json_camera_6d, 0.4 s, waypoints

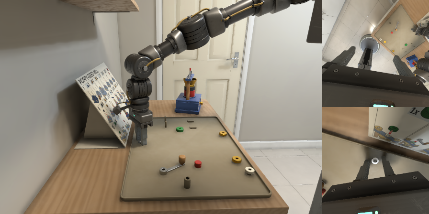R -76 127 824, 1 94 34, -52 -28 81, 36. L 240 -292 345, 1 94 34, -51 -29 81, 110. Base. Camera 1275, -1 -94 -34
{"right": {"position": [-0.076, 0.127, 0.824], "rotation": [-0.853, 0.181, -0.489, -0.521, -0.283, 0.805], "gripper": 0.036}, "left": {"position": [0.240, -0.292, 0.345], "rotation": [-0.861, 0.176, -0.477, -0.508, -0.287, 0.812], "gripper": 0.110}, "base": [0.000, 0.000, 0.000]}

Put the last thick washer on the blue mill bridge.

{"right": {"position": [-0.076, 0.129, 0.825], "rotation": [-0.853, 0.181, -0.489, -0.521, -0.283, 0.805], "gripper": 0.010}, "left": {"position": [0.239, -0.291, 0.345], "rotation": [-0.861, 0.176, -0.477, -0.508, -0.287, 0.812], "gripper": 0.110}, "base": [0.000, 0.000, 0.000]}
